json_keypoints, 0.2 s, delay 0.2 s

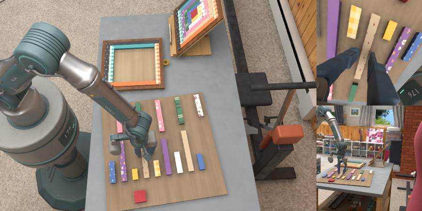R 512 -78 40, -6 -2 -100, -94 -32 7, 28. Base. Camera 693 -458 1163, -12 47 -88, 98 18 -4
{"arm": {"points": [519.3, -75.4, 160.2, 534.5, -70.5, 38.8, 488.9, -86.1, 42.1]}, "base": [0.0, 0.0, 0.000]}

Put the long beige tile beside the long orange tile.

{"arm": {"points": [520.6, -75.0, 141.9, 536.2, -70.0, 20.6, 490.6, -85.7, 23.7]}}
